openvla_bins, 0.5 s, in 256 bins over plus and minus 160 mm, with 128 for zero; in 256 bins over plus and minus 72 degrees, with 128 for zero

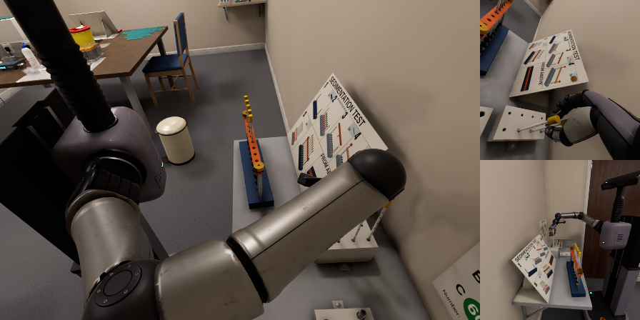R 227 88 478, 10 73 67, 56 -60 57, 22, tips 12 22 104, 20 56 105, 5 57 105, -8 34 55. Base. Camera 1437, -9 -73 -67

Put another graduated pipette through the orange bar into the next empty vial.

128 128 128 128 128 128 32 128 133 128 128 123 128 128 121 128 128 128 128 128 128 128
